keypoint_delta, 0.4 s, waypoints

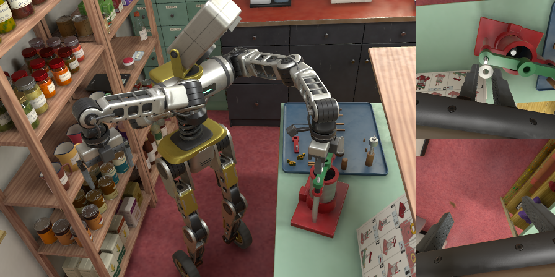R -356 760 767, 0 100 0, 80 0 60, 110. L 232 869 832, 0 100 0, 45 0 90, 22. Base. Camera 2031, -7 65 75, 99 11 0

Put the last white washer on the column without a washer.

R500500500 L502530501497500494501500502
